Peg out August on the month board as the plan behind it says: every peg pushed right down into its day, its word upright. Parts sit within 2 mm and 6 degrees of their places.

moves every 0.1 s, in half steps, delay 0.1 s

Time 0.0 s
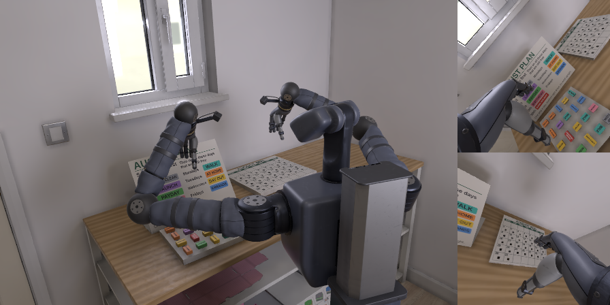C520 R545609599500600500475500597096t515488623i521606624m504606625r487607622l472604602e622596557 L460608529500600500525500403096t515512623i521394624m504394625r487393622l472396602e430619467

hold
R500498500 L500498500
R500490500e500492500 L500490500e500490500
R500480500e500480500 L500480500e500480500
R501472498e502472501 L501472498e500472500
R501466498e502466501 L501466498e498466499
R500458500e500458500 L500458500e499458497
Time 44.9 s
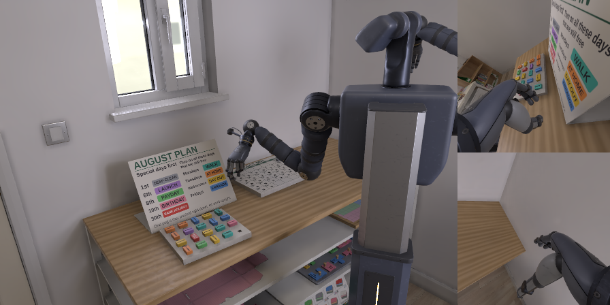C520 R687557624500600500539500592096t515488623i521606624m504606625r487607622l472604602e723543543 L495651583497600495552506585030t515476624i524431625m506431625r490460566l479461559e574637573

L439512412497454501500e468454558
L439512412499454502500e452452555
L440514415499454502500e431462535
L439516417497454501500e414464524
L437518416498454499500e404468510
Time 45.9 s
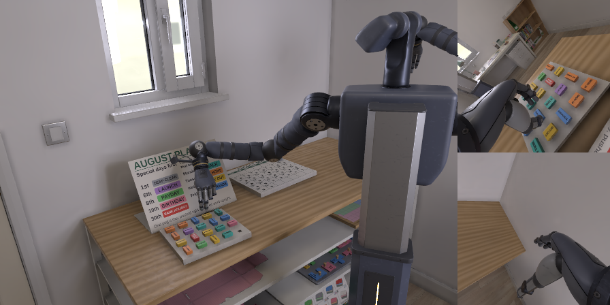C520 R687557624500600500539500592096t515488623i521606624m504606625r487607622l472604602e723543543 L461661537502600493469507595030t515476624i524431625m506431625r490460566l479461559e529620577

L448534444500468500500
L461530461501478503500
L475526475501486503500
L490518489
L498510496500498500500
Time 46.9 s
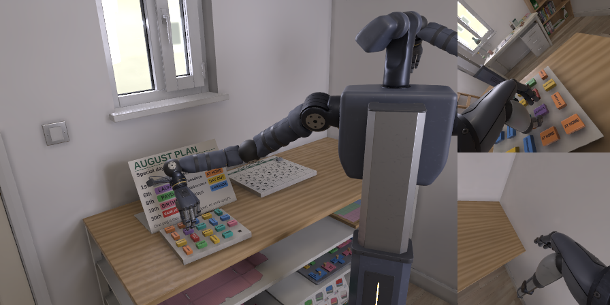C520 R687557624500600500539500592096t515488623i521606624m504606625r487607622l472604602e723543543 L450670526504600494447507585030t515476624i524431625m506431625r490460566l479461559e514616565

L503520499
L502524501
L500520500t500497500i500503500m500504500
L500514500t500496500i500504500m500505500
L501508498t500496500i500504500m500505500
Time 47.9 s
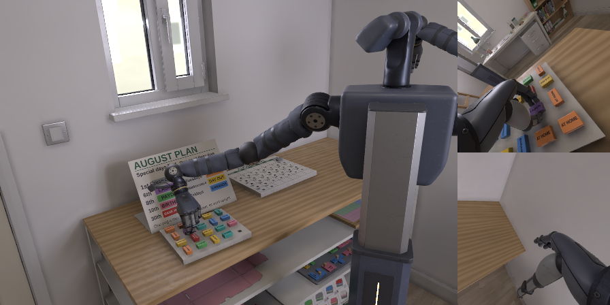C520 R687557624500600500539500592096t515488623i521606624m504606625r487607622l472604602e723543543 L450676526504600494448507585018t515470624i524437625m506437625r490460565l479461559e514617563

L500494500t502477491i498511496m499512494r500500497
L500484500t502478492i498512496m499513495r500500497l501499497
L500476500r500500497
L502468501t501479493i499511497m500512496r500500497l500500498
L509462508500506500500t501481493i499510497m500511495r500499497l500500498
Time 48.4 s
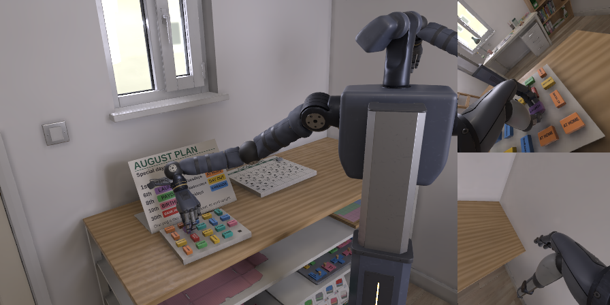C520 R687557624500600500539500592096t515488623i521606624m504606625r487607622l472604602e723543543 L450671526504600494448507585016t515469624i524437625m506438625r490460560l479460554e514616565

L521456520500514500500t501482495i499509498m500510496l500500498
L539456536500524500500t501485496i499507498m500508497r500499498l500499498
L553456552500534500500t501486496r500499498e584520562
L564462568500544500500t500488496i499505498m500506497l500499499e604524563
L570466577498550499500t500490497i499504499m499506498r500499499l500499499e617526554
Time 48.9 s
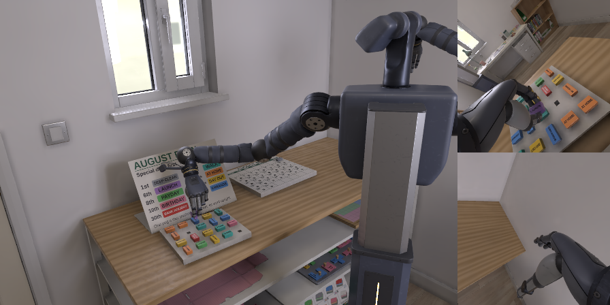C520 R687557624500600500539500592096t515488623i521606624m504606625r487607622l472604602e723543543 L461660537502600494471506596017t515470624i524437625m507438625r490459557l478459552e533621579

L571472582498554499500t500491497m499505498
L568478583500554500500t501488497i499505499m500506498r499499499
L567482585500554500500t501487496i499506498m500507497r499499499
L566484586500554500500t501486496m500508497
L562486589500554500500
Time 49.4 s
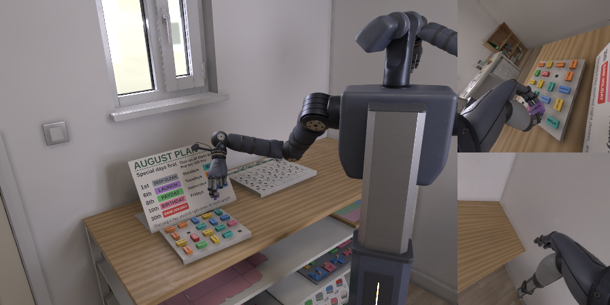C520 R687557624500600500539500592096t515488623i521606624m504606625r487607622l472604602e723543543 L480653560498600493522507597017t515470624i523437625m507438625r490457556l478458551e565626586

L560488589500554500500
L559490591498554499500i499506498
L559492591499554497500
L558494593501554498500
L555494593502554501500t501485496e554522459
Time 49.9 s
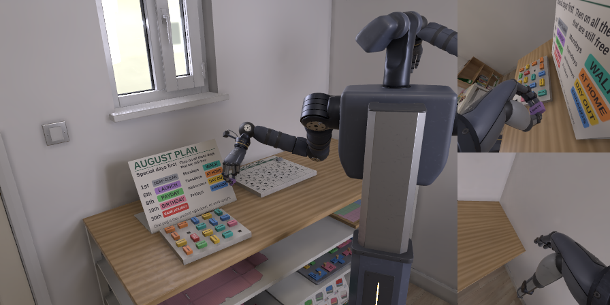C520 R687557624500600500539500592096t515488623i521606624m504606625r487607622l472604602e723543543 L494651582496600494563507577017t515470624i523438625m507438625r490457556l478458551e586626585

L554498595502556501500e526546440
L552502594500556500500e503550438
L552504594501554498500e487546445
L552506594501554498500e471542451
L551508596501554498500t500486496e458538457
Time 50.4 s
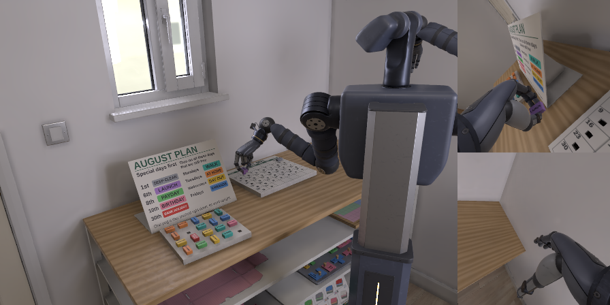C520 R687557624500600500539500592096t515488623i521606624m504606625r487607622l472604602e723543543 L509650608493600497593507536017t515470624i523437625m507438625r490457556l478458551e592635571

L549508595501556498500e452530467
L548512594501556498500e467516484
L548514594501554498500e486504500
L548514596501554498500t501487496i500505499e479502503
L548516596503554499500e450508501
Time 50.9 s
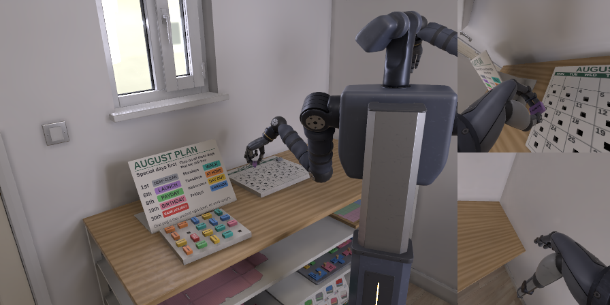C520 R688557624500600500539500592096t515488623i521606624m504606625r487607622l472604602e723543543 L524654637493600501598507480017t515470624i524437625m507438625r490457556l478458551e583641565

L548520594503554499500e427508499
L546522592501554498500m499507497e417502505
L547526591501554498500t501488497e429492515
L548532589501552498500e460488522
L546534581503546499500t501489497e482484524
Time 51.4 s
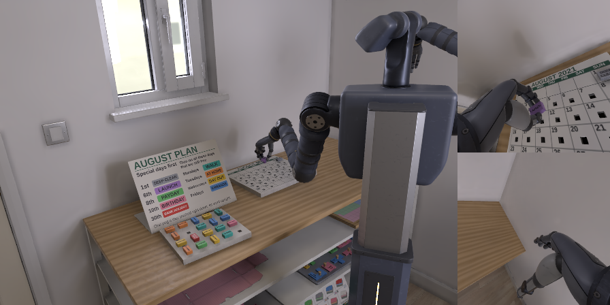C520 R687557624500600500539500592096t515488623i521606624m504606625r487607622l472604602e723543543 L538660662495600503576506435017t515470624i524437625m506438625r490457556l478458551e567640569

L537532568503540499500
L524526548503528499500m500506498
L511520531503518499500
L503516514
L500510504501502498500
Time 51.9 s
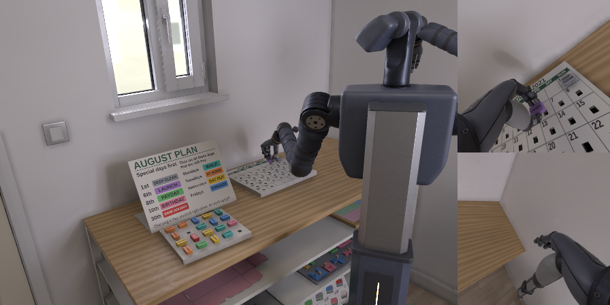C520 R687557624500600500539500592096t515488623i521606624m504606625r487607622l472604602e723543543 L545667674496600506558507419018t515470624i524437625m507438625r490457556l478458551e565637573

hold
L498500499
hold
Lt500490497i499504499
L500502500
L498508499500502500500
L498516499500504500500t501489497
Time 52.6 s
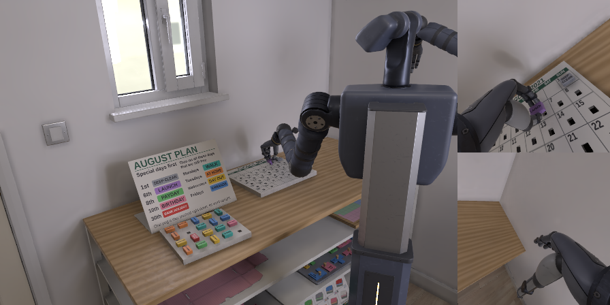C520 R687557624500600500539500592096t515488623i521606624m504606625r487607622l472604602e723543543 L545668674496600506558507419018t515470624i524437625m507438625r490457556l478458551e565637573

L497518498t501488497i499505499
L498516499
L500514500
L500512500t501489497
L501508498
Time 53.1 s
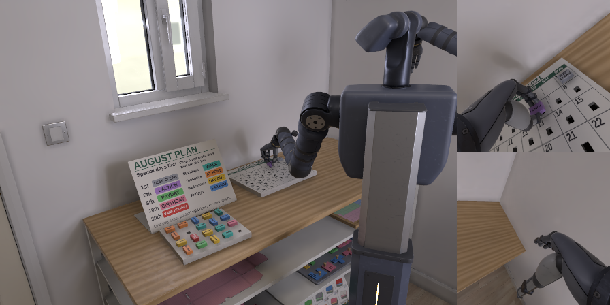C520 R687557624500600500539500592096t515488623i521606624m504606625r487607622l472604602e723543543 L545673674496600506557507418018t515470624i523437626m507438626r490457556l478458551e565638571

Lt501490498
Li500504499
hold
L500500500t500492498i500503499m500505498
L500506500t500493498m500504498
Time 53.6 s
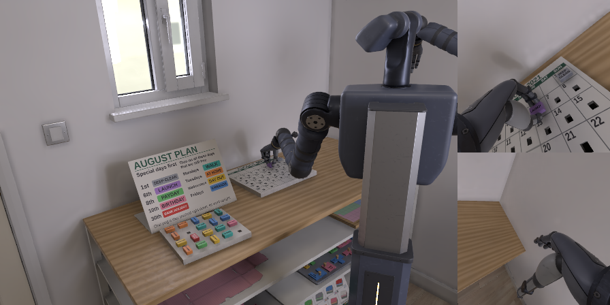C520 R687557624500600500539500592096t515488623i521606624m504606625r487607622l472604602e723543543 L545673674496600506557507418018t515470624i524437626m507438626r490457556l478458551e565638571

L500510500t500494498i499502499r500500501l501500501
L500512500m499503499r500500502
L500510500t500492498m499504499
L500506500t501488497i500505499m499506498
L501504498t501490498i500504499m500505498r500500499
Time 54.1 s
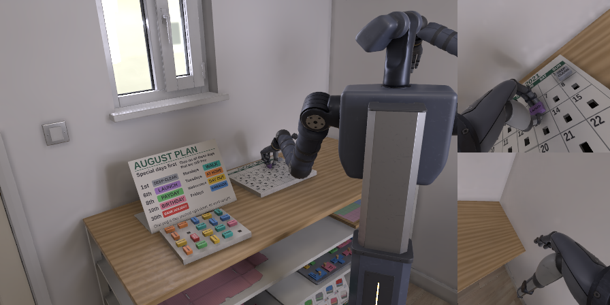C520 R687557624500600500539500592096t515488623i521606624m504606625r487607622l472604602e723543543 L545676674496600506557507418018t515471624i523437625m506438626r490458558l479458552e565638571

Lt500497499i500501499m500502499
L500500500t500502500i499499500m500499500r500500499
L500494500t500503500i499498500m500498500r500500501
L500484500t500504500i500497500m500497500
L500472500t500504500i500496500m500496500
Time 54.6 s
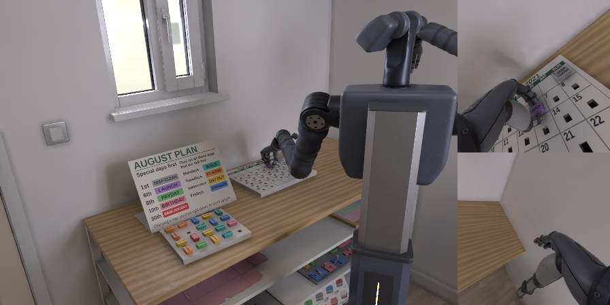C520 R687557624500600500539500592096t515488623i521606624m504606625r487607622l472604602e723543543 L545674674496600506557507418023t515473624i523435625m506435626r490458558l479458552e565638571

L499464497m500495500r500500502l500501502
L494460487500494500500i500498500r500501504l500500503
L486458473500486500500l500502505
L478458453500474500500r500499503
L469460436499464502500r500500502l500500502
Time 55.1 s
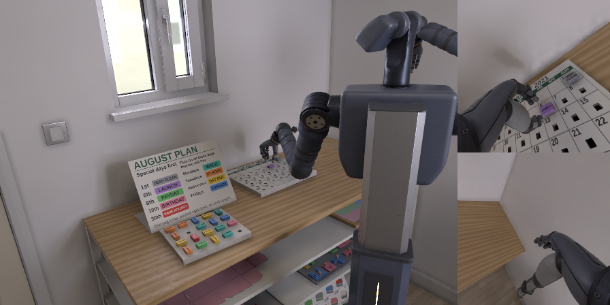C520 R687557624500600500539500592096t515488623i521606624m504606625r487607622l472604602e723543543 L542664668496600506565507425030t515476624i523431625m506430626r490458562l478461557e566640569

L461464419499454502500r500500502l500500502e495518471
L457468407498446499500e484518466
L453474402498442499500r500500502e493516470
L453480402497440501500r500501501l501500501e506514475
L455482403497438501500r500501501e510510480
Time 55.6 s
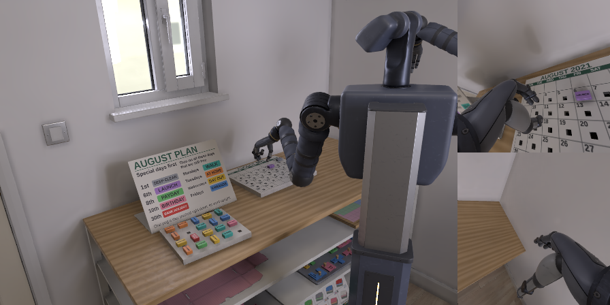C520 R687557624500600500539500592096t515488623i521606624m504606625r487607622l472604602e723543543 L532656647494600504591507459030t515476624i523431625m506430626r490458565l478461559e564644562

L455482403499436502500r500501501e514508485
L454486400497436501500e521506489
L452488399497436501500
L453488402497434501500
L453490402497434501500e515498502
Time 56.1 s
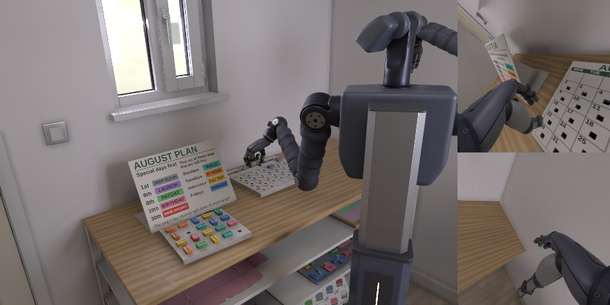C520 R688557624500600500539500592096t515488623i521606624m504606625r487607622l472604602e723543543 L518652617493600499597507523030t515476624i523431625m506430626r490460566l479461560e569646557

L452492404498434499500e535494515
L453494402498436499500e540488523
L454496400497436501500e531486526
L452498399496436502500e519484531
L451500401497438501500e512478541
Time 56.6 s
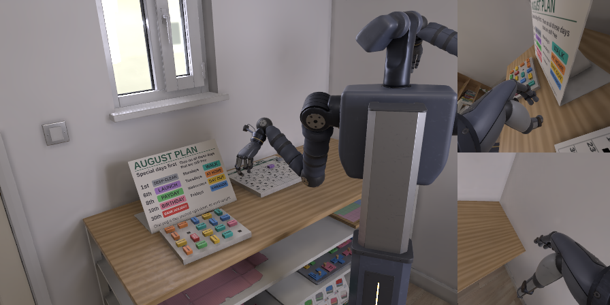C520 R688557624500600500539500592096t515488623i521606624m504606625r487607622l472604602e723543543 L507650593496600496571506570030t515476624i523431625m506430626r490460566l479461560e575644561

L451500401499438502500e508470552
L451502401499440502500e496464559
L452506399497442501500e482458562
L452508399497444501500e465454563
L452510399497448501500e449450562
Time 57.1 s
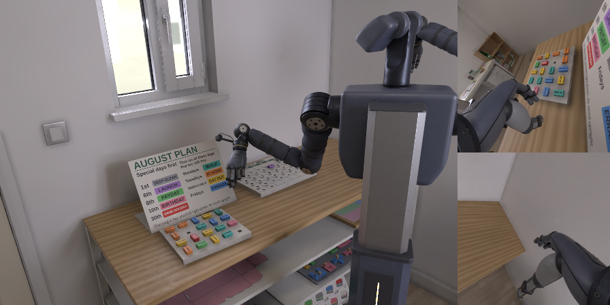C520 R688557624500600500539500592096t515488623i521606624m504606625r487607622l472604602e723543543 L494651566499600494524506597030t515476624i523431625m506430626r490460566l479461560e575636575

L449512400497450501500e432446556
L451514401497452501500e417456535
L452516399500456500500e405478504
L452516399500460500500
L451518401499462502500
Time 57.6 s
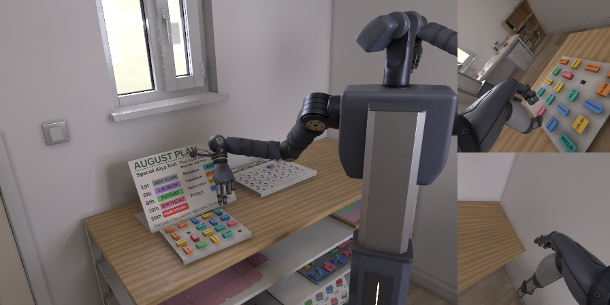C520 R687557624500600500539500592096t515488623i521606624m504606625r487607622l472604602e723543543 L480655536502600494476506597030t515476624i523431625m506430626r490460566l479461560e550625584

L453522402499466502500
L455526403499470502500
L456530404500474500500
L460534413500480500500
L466536427499486502500
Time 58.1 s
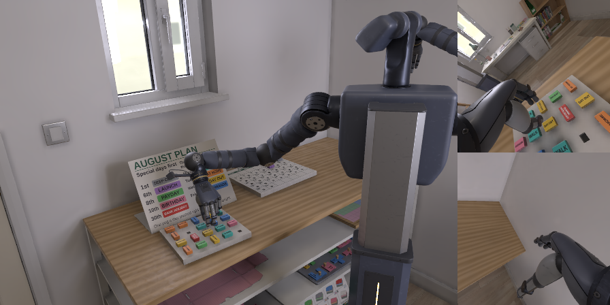C520 R687557624500600500539500592096t515488623i521606624m504606625r487607622l472604602e723543543 L469662513504600495452507588030t515476624i523431625m506430626r490460566l479461560e531624574

L475534449499492502500e469512452
L487528468e486516463
L495520485
L498512496500500500500
hold
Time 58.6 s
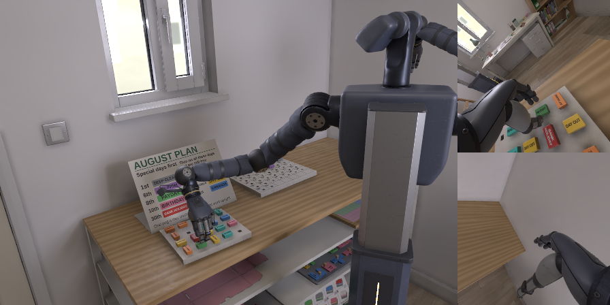C520 R687557624500600500539500592096t515488623i521606624m504606625r487607622l472604602e723543543 L465670503504600495448507585030t515476624i523431625m506430626r490460566l479461560e522625563

L501502498
hold
hold
L503510499
L503520499
